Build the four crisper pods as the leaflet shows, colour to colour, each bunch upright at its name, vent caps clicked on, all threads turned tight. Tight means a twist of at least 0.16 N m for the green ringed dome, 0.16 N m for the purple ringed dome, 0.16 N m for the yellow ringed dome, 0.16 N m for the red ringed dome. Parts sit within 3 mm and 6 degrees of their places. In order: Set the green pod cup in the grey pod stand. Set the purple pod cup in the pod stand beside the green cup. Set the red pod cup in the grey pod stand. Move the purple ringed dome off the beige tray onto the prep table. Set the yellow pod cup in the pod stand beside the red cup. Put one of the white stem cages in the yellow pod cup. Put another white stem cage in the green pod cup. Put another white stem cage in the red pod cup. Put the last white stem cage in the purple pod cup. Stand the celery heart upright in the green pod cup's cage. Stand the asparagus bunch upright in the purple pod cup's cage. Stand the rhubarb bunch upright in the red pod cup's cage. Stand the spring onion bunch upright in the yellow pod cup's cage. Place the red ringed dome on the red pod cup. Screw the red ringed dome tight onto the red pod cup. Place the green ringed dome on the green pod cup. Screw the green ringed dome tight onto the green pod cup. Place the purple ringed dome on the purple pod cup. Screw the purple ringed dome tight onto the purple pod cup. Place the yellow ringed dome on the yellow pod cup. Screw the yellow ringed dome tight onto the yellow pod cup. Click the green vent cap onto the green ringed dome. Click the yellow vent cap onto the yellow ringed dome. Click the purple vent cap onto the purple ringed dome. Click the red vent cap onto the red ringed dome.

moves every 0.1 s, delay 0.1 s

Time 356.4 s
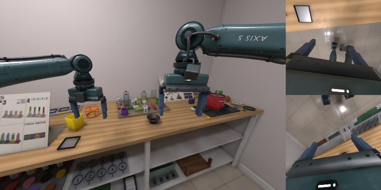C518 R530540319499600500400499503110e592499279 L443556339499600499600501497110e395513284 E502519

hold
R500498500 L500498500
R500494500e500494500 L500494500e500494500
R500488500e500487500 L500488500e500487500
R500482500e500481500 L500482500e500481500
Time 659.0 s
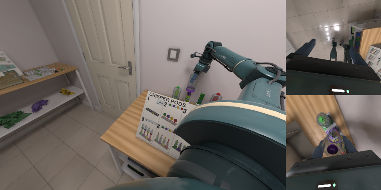C535 R589580402486598514568500573058e599537320 L382550273500600499575501566110e385506199 E459536

R501524498
R500529499
R500532500
R500532500
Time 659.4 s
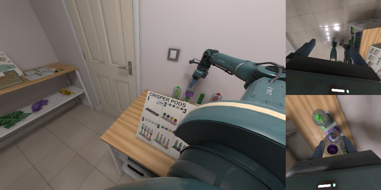C535 R589590401486598514568500573058e600536319 L382550273500600499575501566110e385506199 E459536

R500528499
R500521499
R500513500
R499506500
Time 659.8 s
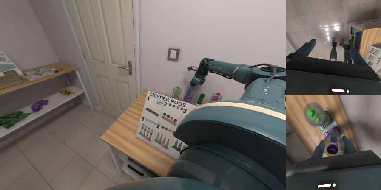C535 R589600401486598514568500573058e599537319 L382550273500600499575501566110e385506199 E459536

R500502500
hold
hold
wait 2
R500505500
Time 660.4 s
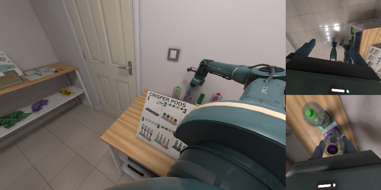C535 R589601401486598514568500573058e599537319 L382550273500600499575501566110e385506199 E459536

R499511501
R499514501
R500513500
R501510500
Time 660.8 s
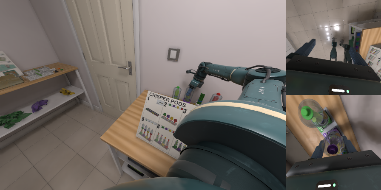C535 R588606401486598514568500573058e599538320 L382550273500600499575501566110e385506199 E459536

R501507500
R500504500
hold
hold
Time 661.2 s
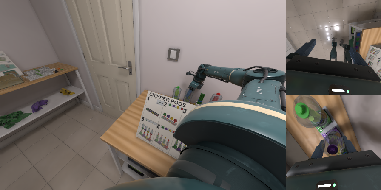C535 R589608402486598514568500573058e598539321 L382550273500600499575501566110e385506199 E459536

R500501500500500501510
hold
hold
hold
R500499500500496499500
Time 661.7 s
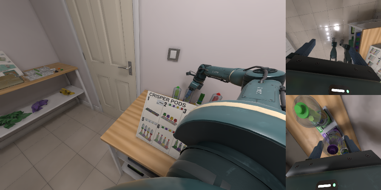C535 R589608402485598514568500573068e598539321 L382550273500600499575501566110e385506199 E459536

R500499499499488499500
R499500499498477498500
R499500499498464497500
R500500499498456496500
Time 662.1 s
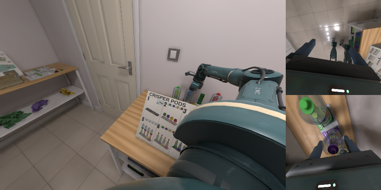C535 R588608401485598508548500588068e596542323 L382550273500600499575501566110e385506199 E459536

R501500499499453496500
R501501499500452496500
R501500499501451495500
R501500499501451495500
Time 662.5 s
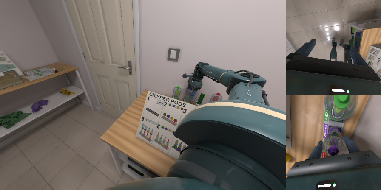C535 R589608401489599498480500598068e592546327 L382550273500600499575501566110e385506199 E459536

R500500500502451496500
R501500501503452497500
R502500501503453497500
R501500500503459498500
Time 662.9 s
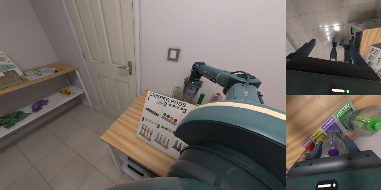C535 R589608401497600497420500560068e592546327 L382550273500600499575501566110e385506199 E459536

R500501500502471499500
R500501500501483500486
R500500501501493500500
hold
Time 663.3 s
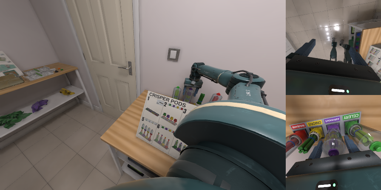C535 R589608401499600500403500526062e593545326 L382550273500600499575501566110e385506199 E459536

hold
hold
R500500500500500500495
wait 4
R500500500500523500500
R500500500500545500500
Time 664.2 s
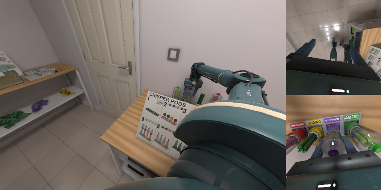C535 R589608401500600500407500538059e593545326 L382550273500600499575501566110e385506199 E459536

R500500500500553500500
R501500500500553499500
R501501500500553499500
R501501500500554499500
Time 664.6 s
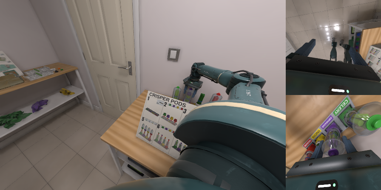C535 R589608401499600500453500588059e593545326 L382550273500600499575501566110e385506199 E459536

R501501499500554499500
R501501499500553499500
R501501499500553499500
R500501499500554499500
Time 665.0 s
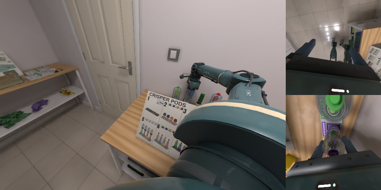C535 R589608401499600500530500595059e593545326 L382550273500600499575501566110e385506199 E459536

R500501499500554499500
R501501500500553500500
R501501500500553500500
R501501499499550499510
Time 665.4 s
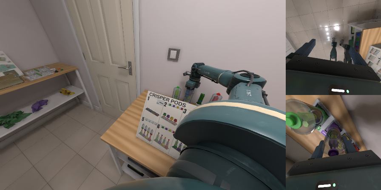C535 R589609401499600500589501546059e593545326 L382550273500600499575501566110e385506199 E459536

R500501499499532499509
hold
hold
R500500501501496500500
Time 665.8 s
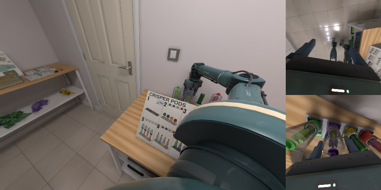C535 R589609401500600499600500509068e593546326 L382550273500600499575501566110e385506199 E459536

R500500501500477500500
R500500500500456500500
R499500500500446501500
R500499500500444501500
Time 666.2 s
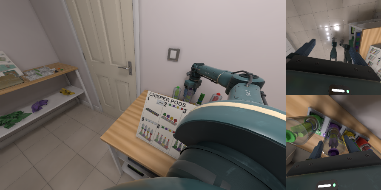C535 R589609401500600500581500559068e593545326 L382550273500600499575501566110e385506199 E459536

R500500500500444500500
R500500500500444500500
R500500500499444500500
R500500500499444500500
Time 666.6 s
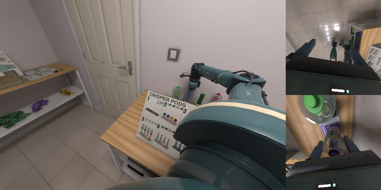C535 R589609401500600500521500598068e593546326 L382550273500600499575501566110e385506199 E459536

R500500500500444500500
R501500500500444500496
R500500500500444501500
R499500500500448501500
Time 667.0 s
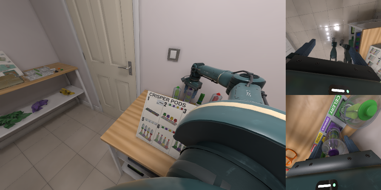C535 R589609401500600500433500575064e593546326 L382550273500600499575501566110e385506199 E459536

R500500500500467500500
hold
hold
R500500500500500500491
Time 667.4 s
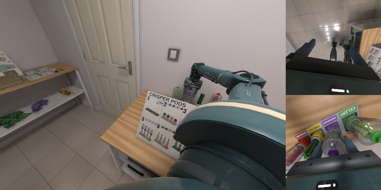C535 R589609401500600500415500552064e593545326 L382550273500600499575501566110e385506199 E459536

hold
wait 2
R500500500500500500496
hold
R500500500500504500500
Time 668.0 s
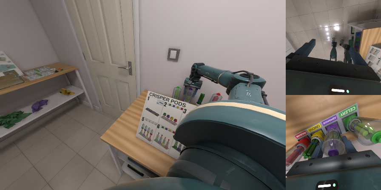C535 R589609401500600500415500552058e593545326 L382550273500600499575501566110e385506199 E459536

R500500500500523500500
R500500500500544500500
R500500500500555500500
R500500500500556499500
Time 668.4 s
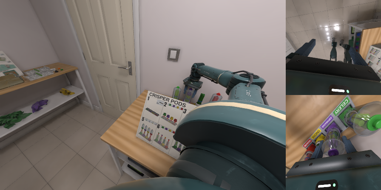C535 R589609401499600500463500593058e593546326 L382550273500600499575501566110e385506199 E459536

R501500500500556499500
R501500499500556500500
R501500499500556500500
R500501499500556499500
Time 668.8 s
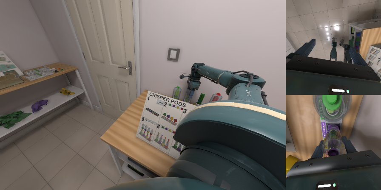C535 R589609401499600500535500594058e593546326 L382550273500600499575501566110e385506199 E459536

R500501499500556499500
R500501499500556499500e500498501
R501501500499556500500
R501501500499552500510
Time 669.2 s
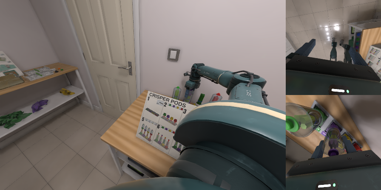C535 R589610401499600500593501537058e593546326 L382550273500600499575501566110e385506199 E459536

R500500500500533499500
hold
R500500500500502500500
R500500500500496501500
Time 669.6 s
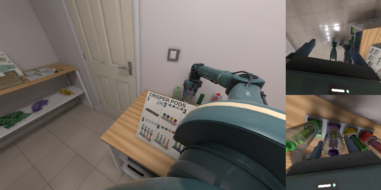C535 R589610401500600500600500509068e593546326 L382550273500600499575501566110e385506199 E459536

R499500500500477500500
R500500500500456500500
R500500500500446500500
R500500500500444500500
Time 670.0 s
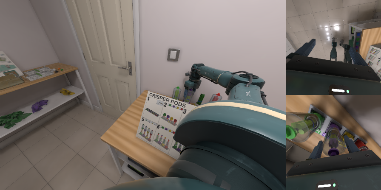C535 R589610401500600500581500558068e593546326 L382550273500600499575501566110e385506199 E459536

R500500500499443500500
R500500500499444500500
R500500500500444501500
R500500500500444501500
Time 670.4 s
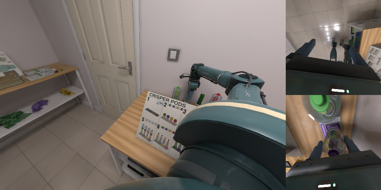C535 R589610401499600500500500600068e593546326 L382550273500600499575501566110e385506199 E459536

R500500500500444500500
R500500500500444500496
R500500500499444500500
R500500500499448500500
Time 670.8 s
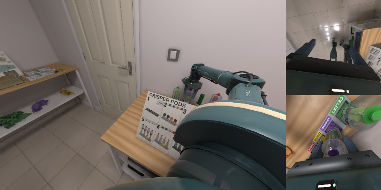C535 R589610401500600500427500568064e593546326 L382550273500600499575501566110e385506199 E459536

R500500500500467500500
R500500500500488500500
hold
R500500500500500500491
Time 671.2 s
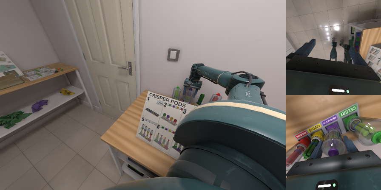C535 R589610401500600500415500552064e593546326 L382550273500600499575501566110e385506199 E459536

hold
hold
hold
R500500500500500500495
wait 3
R500500500500520500500
R500501500500540500500
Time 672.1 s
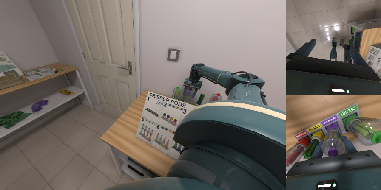C535 R589610401500600500416500555059e593546326 L382550273500600499575501566110e385506199 E459536

R500501500500548500500
R500500500500548500500
R500500500500548499500
R500501500500548499500
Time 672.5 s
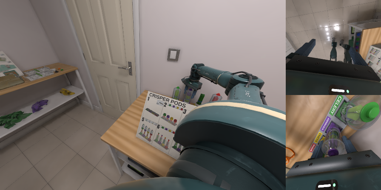C535 R589610401499600500481500598059e593546326 L382550273500600499575501566110e385506199 E459536

R500501499501548499500
R501501499500548499500
R501501500500548500500
R500501500500548500500
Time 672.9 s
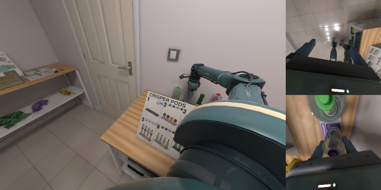C535 R589610401500600500542500591059e593546326 L382550273500600499575501566110e385506199 E459536

R500501500500548499500
R500501500500548499500
R501501500500548500500
R501501500500545500510
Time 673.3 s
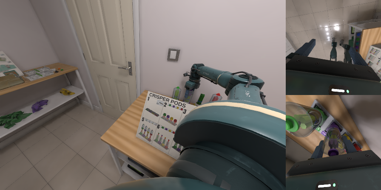C535 R589610401499600500591501541059e593546326 L382550273500600499575501566110e385506199 E459536

R500501500500529499509
R500500500
hold
R500499500500496500500
